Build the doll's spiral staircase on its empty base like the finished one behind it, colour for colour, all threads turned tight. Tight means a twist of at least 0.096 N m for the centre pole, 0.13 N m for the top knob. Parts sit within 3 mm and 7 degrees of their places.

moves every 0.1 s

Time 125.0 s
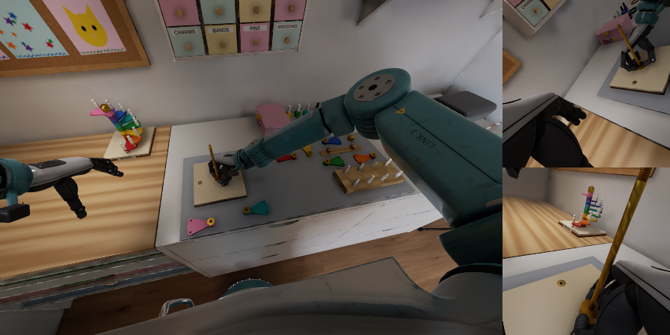C551 R468628334463589472432495573010t518530606i517566608m506544563e557542317 L407591300500600500478500402096t515512623i521394624m504394625e365540213 E488552

Rt496500500i500501501m500500502
R503499503t495498500i499502501
Rt496497499i499503500
R504496504t498497500
R504492504t499496500i500503499
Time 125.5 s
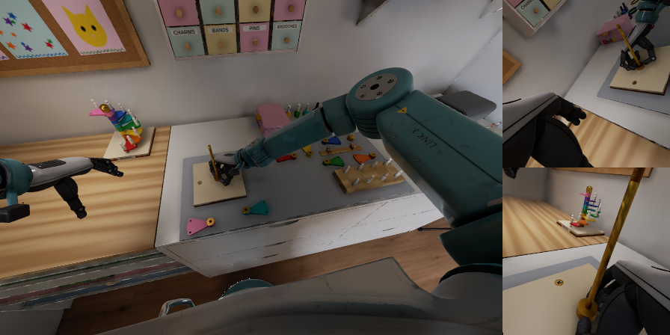C551 R469627335463589473433495574015t513527605i517569609m506544565e558542317 L407591300500600500478500402096t515512623i521394624m504394625e365540213 E488552

R505486504t501494501i499506499m500499504
R506482505t502495500i499504499m500500506
R506484505t503497501i500502500m500500506
R505489504m500500505
R503494502
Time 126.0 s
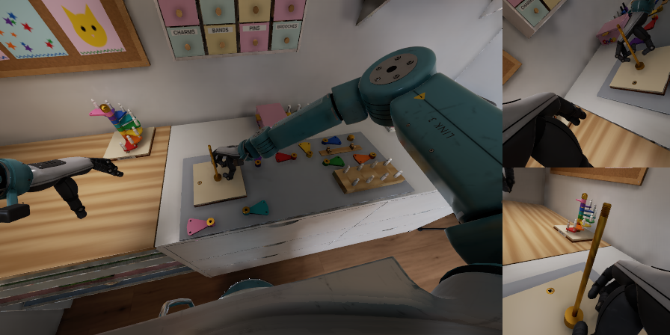C551 R471620337463589473433495574023t516521606i516574608m506544572e560534317 L406591300500600500478500402096t515512623i521394624m504394625e365540213 E488552

Rt501499500m500500502
hold
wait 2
Rt501497506i500505508m500500507
Rt502488514i501516515m499505525
Rt501477517i503526516m499529545
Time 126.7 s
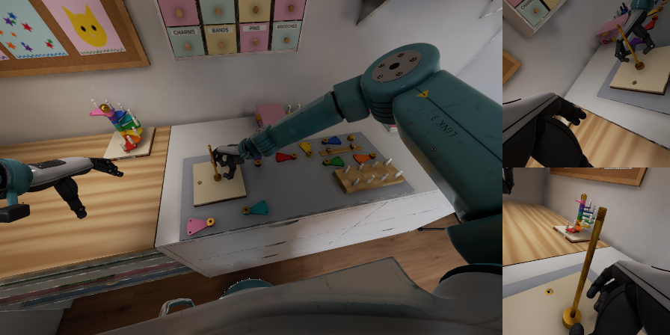C551 R472619337463589472433495574031t517516613i516580617m506543583e560534317 L407591300500600500478500402096t515512623i521394624m504394625e365540213 E488552

Rt498473511i507523509m499552542
Rt500479503i506511502m500551525
Rt498490499i504505499m502537507
Rt499496499m502518500
hold
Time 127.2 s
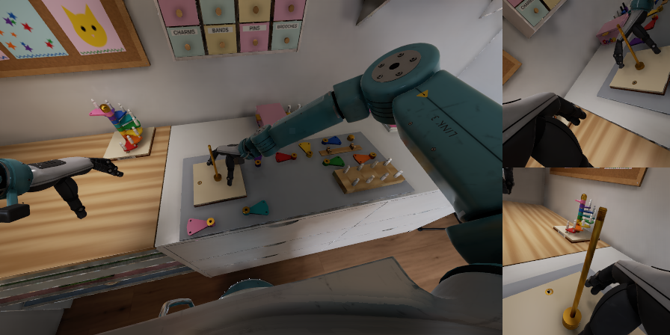C551 R472619337463589472433495574096t516489623i523604625m506603626e560534317 L407591300500600500478500402096t515512623i521394624m504394625e365540213 E488552

R500498500
R500492500t499500500
R500484500m500501500
R500473500
R500462500
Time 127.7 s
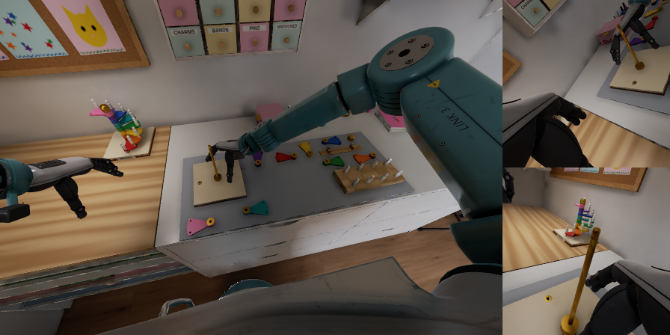C551 R472613337463589473433495574096t515488623i523605625m507606625e560527316 L407591300500600500478500402096t515512623i521394624m504394625e365540213 E488552

R500457500
R500455500
R500455500
R500455500
R500455500
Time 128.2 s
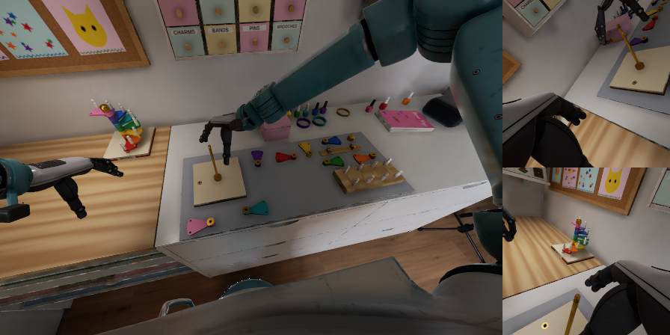C551 R472589337463589473433495574096t515488623i523605625m507606625e559504310 L406591300500600500478500402096t515512623i521394624m504394625e365540213 E488552

R499455500
R499455500e493465477
R500458500e498473480
R501467500e501481485
R500477500e501488490
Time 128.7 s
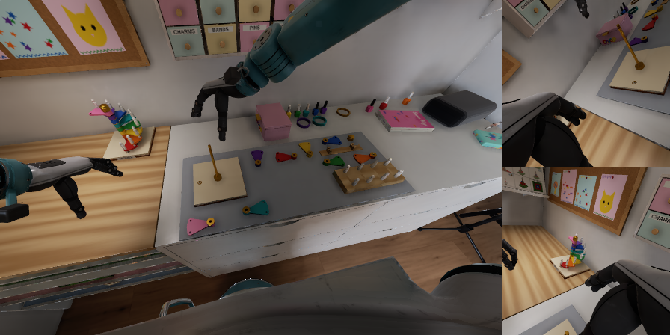C551 R472566337463589473433495574096t515488623i523605625m507606625e557487299 L407590300500600500478500402096t515512623i521394624m504394625e365540213 E488552

R499488500e500494495
R499495500e500498498
hold
hold
hold
hold
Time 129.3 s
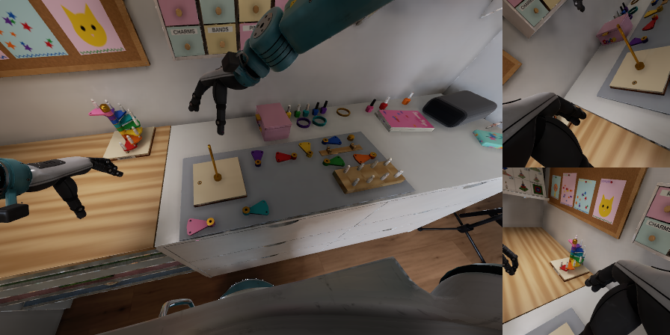C551 R472563337463589472433495574096t515488623i523605625m507606625e557486297 L407590300500600500478500402096t515512623i521394624m504394625e365540213 E488552

R497501499500500501500
R492500497501499503500
R487499495502498505500
R483498493502497507500
R480497492503497509500
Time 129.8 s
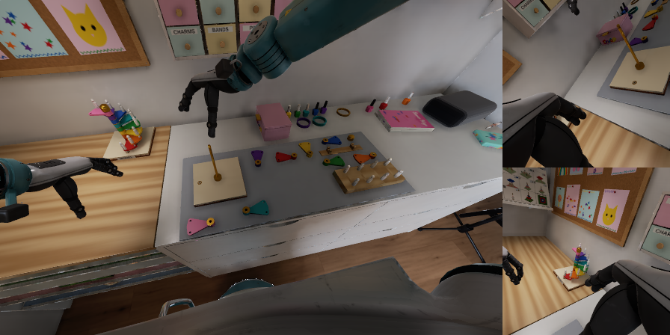C551 R465562335457586473431487571096t515488623i523605625m507606625e558489300 L407590300500600500478500402096t515512623i521394624m504394625e365540213 E488552

R478494492504498510500
R478491493505500511500
R479487495505501512500
R482484498505503512500e514529516
R488482502506505511500e519534516
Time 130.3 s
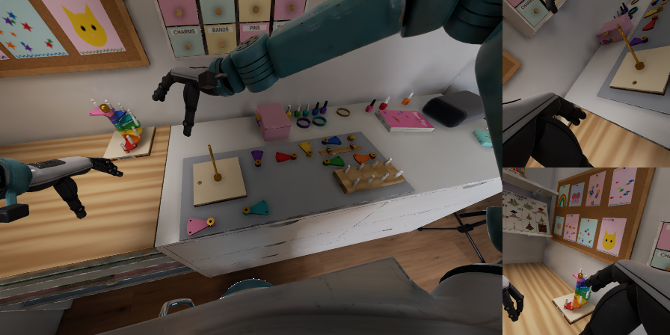C551 R454556332439578482437467571096t515488623i523605625m507606625e563501308 L407590300500600500478500402096t515512623i521394624m504394625e365540213 E488552

R495482506506507509500e520538515
R503481511505509507500e521538512
R512482517505511505500e523539509
R521486521504512501500e524541506
R531491524503512498500e524541503
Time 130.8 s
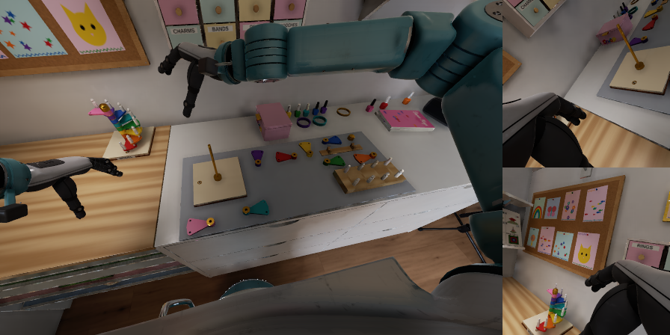C551 R459546341432573501454456578096t515488623i523605625m507606625e575520313 L407590300500600500478500402096t515512623i521394624m504394625e365540213 E488552

R540494524502512495500e525539499
R548500523501511492500e527538495
R554505521500510489500e526536492
R560510518499508486500e527533489
R563513512498506485500e526530487
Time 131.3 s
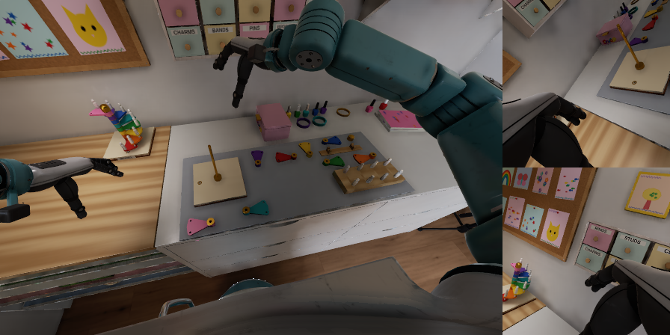C551 R488550353448585512462464585096t515488623i523605625m507606625e589540310 L407591300500600500478500402096t515512623i521394624m504394625e365540213 E488552

R564515507497504484500e525526485
R564516502497503483500e524522483
R563515497497501483500e521519483
R560514493496499483500e520516483
R555513490496497484500e518512484
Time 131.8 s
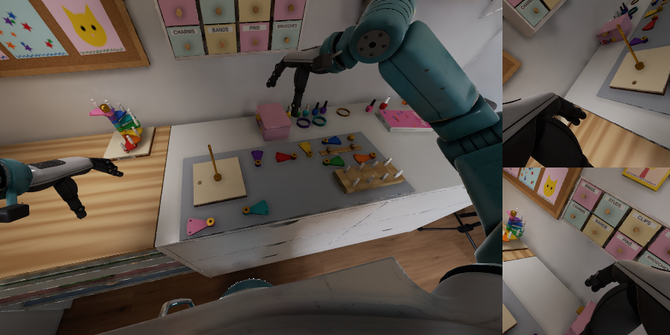C551 R523558352476597508455482588096t515488623i523605625m507606625e602552301 L407590300500600500478500402096t515512623i521394624m504394625e365540213 E488552

R549511489496497485500e516509485
R543509488496497487500e514507486
R537506488497496489500e512504488
R530505489497496491500e509503490
R522503491498497493500e506502493
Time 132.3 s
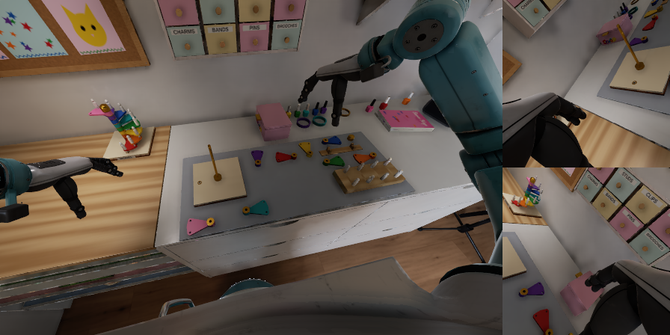C551 R544563345496600501447497585096t515488623i523605625m507606625e610556293 L406590300500600500478500402096t515512623i521394624m504394625e365541213 E488552

R515502494499498495500e504501495
R508501497499499497500
R503500499
hold
hold
R499500501i501499500m500499500
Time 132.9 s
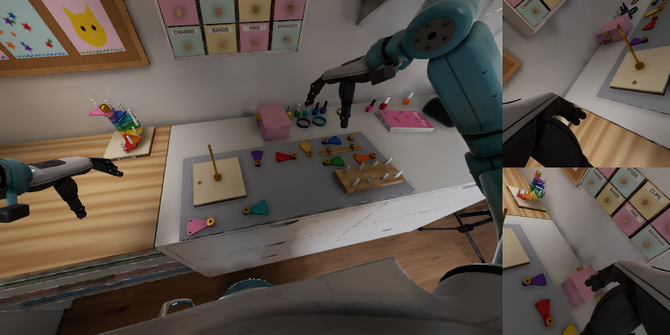C551 R547563344500600500446500584096t515488623i523605625m507606625e611556292 L407590300500600500478500402096t515512623i521394624m504394625e365540213 E488552

R498502508500501500500t500506501i501494501m500494500
R497506516500503499500t500511501i500489500m500488500
R494517525500506500500t500512501i500492499m500488500
R493530530500510500500t500513500m500488500
R494542528500513500500t500512500i500494499m500488500
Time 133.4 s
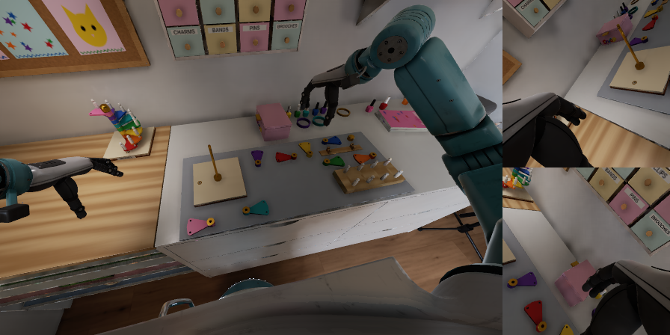C551 R545572355500600500456500590073t515503624i524592625m507591625e606559295 L407590300500600500478500402096t515512623i521394624m504394625e365540213 E488552

R495550524500516500500t500512500i500489500m500488500
R496556518501517500500t500513500i500487500m500488500
R497557513501517500500t500511500i500488500m500488500
R498555509500516500500t500510500i500488500m500488500
R498550506500513500500t500508500i500495500m500495500
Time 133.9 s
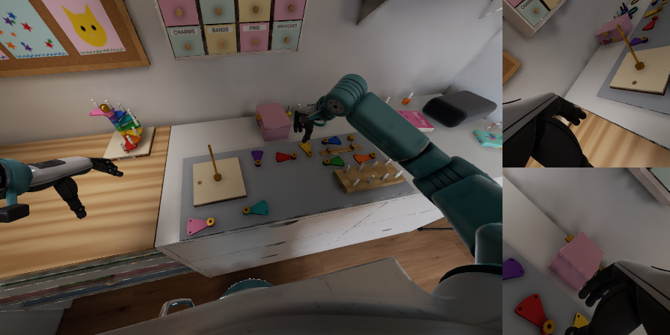C551 R543601363500600499484501599038t515520624i524573625m507572625e601572293 L407590300500600500478500402096t515512623i521394624m504394625e365540213 E488552

R499543504501510499500t500502500i500495500m500496500
R499536502501506499500t500503500i500497500
R499529501500503500500t500504499i500496499m500496499
R500525501t500501500i500499500m500499500
R500518501t500505499i500497500m500497499
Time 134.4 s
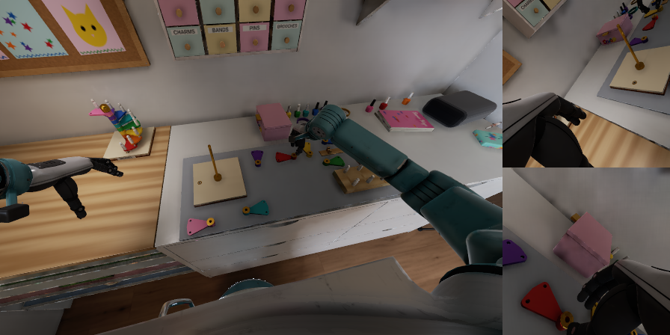C551 R543618364500600499492501600030t515524624i524569625m506569625e597579290 L407590300500600500478500402096t515512623i521394624m504394625e365540213 E488552

R500512500t500499500i500501500m500501500
R500505500501500500500
Rm500502501
hold
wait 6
R500504500
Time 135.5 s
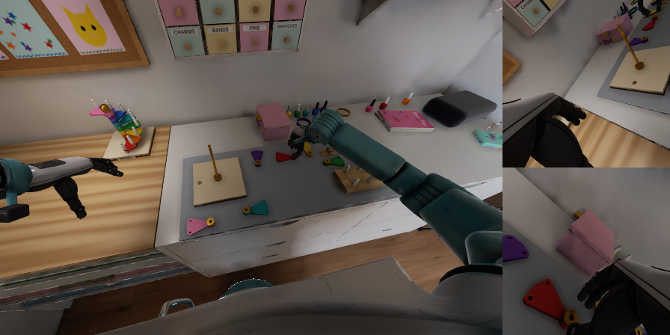C551 R543620364500600500492500600031t515524624i524570625m507570626e597580289 L407590300500600500478500402096t515512623i521394624m504394625e365540213 E488552

R500508500
R500512500
R500514500
R500512500
R500508500
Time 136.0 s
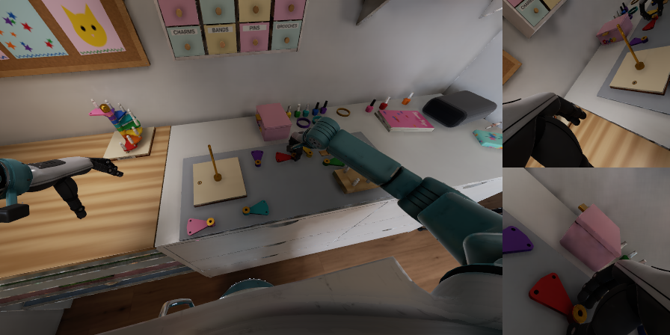C551 R543626364500600500492500600031t515524624i524570625m507570626e597582288 L407590300500600500478500402096t515512623i521394624m504394625e365540213 E488552

hold
hold
hold
Rt500504501i500497501m500495500
hold
Rt500505500i500496500m500494500
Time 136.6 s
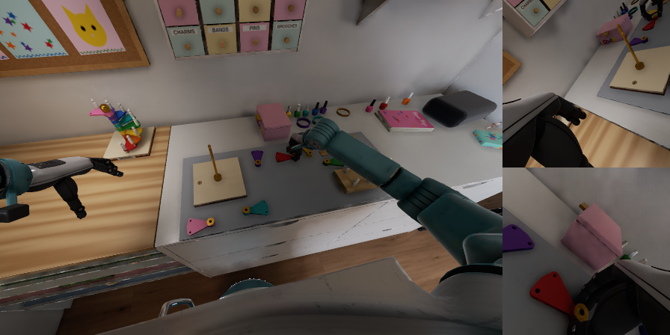C551 R543626364500600500492500600025t515527625i524568626m507566626e596582288 L407590300500600500478500402096t515512623i521394624m504394625e365540213 E488552

Rt500506500i500494500m500494500
Rt500506500i500494500m500494500
Rt500505500i500495500m500494500
Rt500502499i500499499m500498499
Rt501506498i500497499m500498498
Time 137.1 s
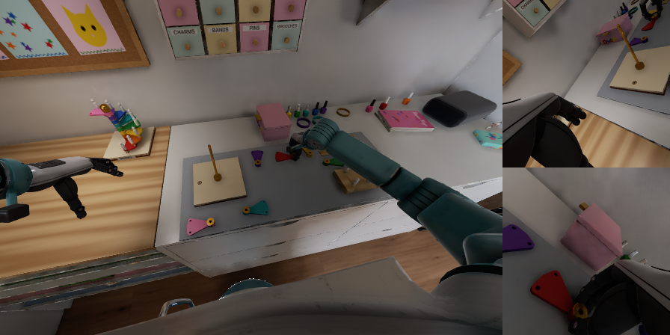C551 R543626364500600500492500600017t515530625i524563626m507561626e596582288 L407590300500600500478500402096t515512623i521394624m504394625e365540213 E488552

Rt501511497i499496499m500497498
Rt501511497i499495499
Ri499494498
Rm499496498
hold
